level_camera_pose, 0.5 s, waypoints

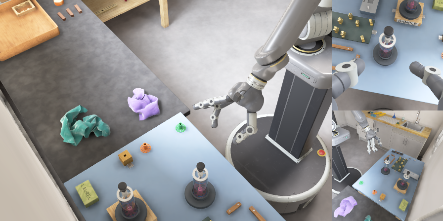R 138 1039 720, -48 76 -43, -69 -4 72, 69, tips 0 -47 176, 30 124 157, 0 45 178, -30 125 156. Base. Camera 2192, -5 79 62, 100 6 0
R535760430452576457431496572069t500500500i500500500m500500500r500500500 B500500500

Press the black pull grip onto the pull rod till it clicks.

done
